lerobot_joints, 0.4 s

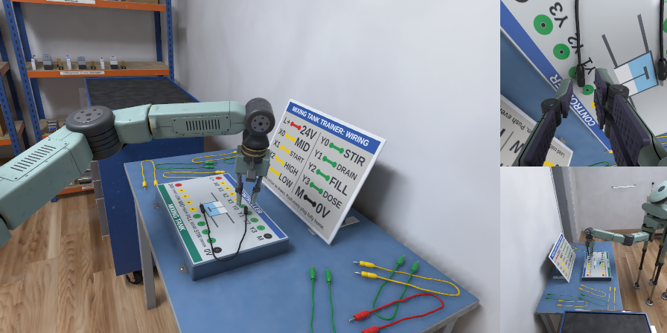R joints -30 104 88 73 87 98 97, 848 -37 111, 9 17 -98, -66 75 7, 25. Torso joints 580. Base. Camera 284 -537 560, 68 60 -43, 68 -73 6
{"j1.pos": -30.2, "j2.pos": 104.4, "j3.pos": 88.5, "j4.pos": 73.2, "j5.pos": 87.3, "j6.pos": 98.5, "j7.pos": 96.7, "grip.pos": 21, "t1.pos": 580.5, "forward.pos": 0.0, "left.pos": 0.0, "turn_left.pos": 0.0}

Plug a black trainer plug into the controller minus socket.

{"j1.pos": -30.3, "j2.pos": 102.2, "j3.pos": 90.9, "j4.pos": 75.6, "j5.pos": 89.7, "j6.pos": 95.8, "j7.pos": 92.1, "grip.pos": 21, "t1.pos": 580.5, "forward.pos": -0.2, "left.pos": 0.2, "turn_left.pos": 0.0}
